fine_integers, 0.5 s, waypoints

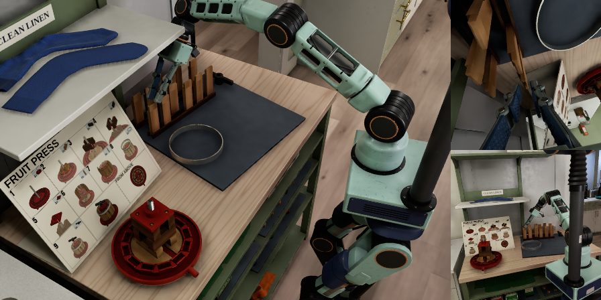R 725 -58 166, 25 55 -80, -91 41 0, 20. Base. Camera 155 1094 1108, 21 -70 -68, -96 -28 0
72508,-5848,16569,-13855,21516,4651,2032,0,0,0

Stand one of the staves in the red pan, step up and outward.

73351,-4257,14314,-13957,21476,4698,2030,-13,20,0
